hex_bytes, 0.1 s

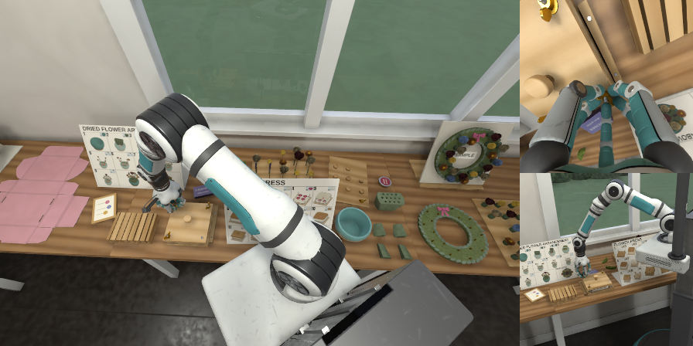R -358 862 446, 0 100 0, -12 0 99, 21, tips 0 -18 147, 17 -6 147, 11 15 147, -11 15 146, -17 -6 147. Base. Camera 942, 0 82 58, 100 0 0

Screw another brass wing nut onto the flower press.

8088117FF800803A6EDF2800800800800800800800800800800800800800800800800800800
